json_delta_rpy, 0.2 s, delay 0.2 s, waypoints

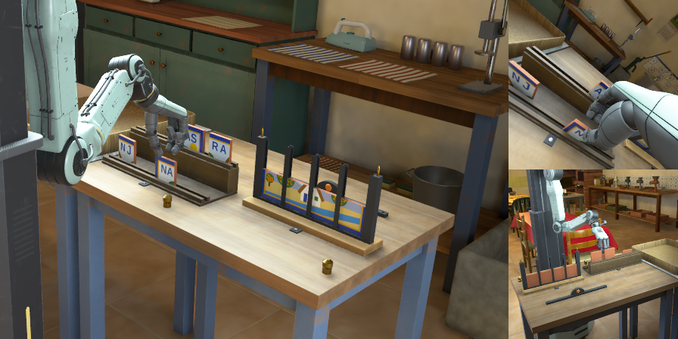R 544 62 107, 3 -6 -100, 97 -23 4, 23, tips 19 35 149, 31 77 150, 8 77 150, -13 48 80. Base. Camera -867 -949 718, 83 44 -35, 49 -87 7

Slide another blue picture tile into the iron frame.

{"arm": {"position": {"x": 0.0, "y": 0.1, "z": -27.4}, "rotation": {"roll": 0.0, "pitch": -0.1, "yaw": 0.1}, "grip": 0.07, "thumb": {"thumb_x": 0.1, "thumb_y": 7.4, "thumb_z": 0.0}, "index": {"index_x": 0.0, "index_y": -10.5, "index_z": 0.1}, "middle": {"middle_x": 0.0, "middle_y": -8.8, "middle_z": 0.1}, "ring": {"ring_x": 0.0, "ring_y": 0.0, "ring_z": 0.1}}}
